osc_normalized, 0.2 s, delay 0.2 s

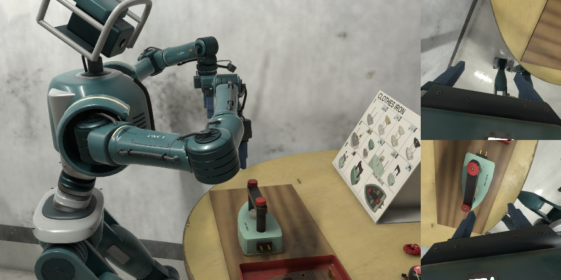R 348 -146 984, 1 0 -100, -85 -53 -1, 72. L 341 297 1009, 0 1 -100, 0 -100 -1, 110. Base. Camera 203 -1235 1467, 9 93 -35, 99 -10 -4

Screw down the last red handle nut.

[-0.218, -0.140, 0.015, -0.009, -0.002, 0.000, -0.46, 0.000, 0.000, 0.000, 0.000, 0.000, 0.000, -1.00, 0.000, 0.000, 0.000]
